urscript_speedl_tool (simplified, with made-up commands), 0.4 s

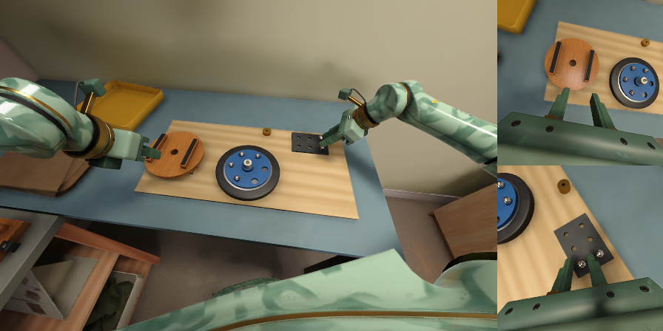R 254 441 411, -44 87 21, 43 0 90, 28. L -237 326 262, 10 87 48, 98 0 -20, 39. Camera 501, 0 82 57, 100 0 0

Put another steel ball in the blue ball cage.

right: speedl(in_tool([-0.009, 0.001, 0.015, 0.00, 0.00, 0.00]), a=5)
right: rq_move(191)
left: speedl(in_tool([0.000, 0.000, 0.000, 0.00, 0.00, 0.00]), a=5)
left: rq_move(164)
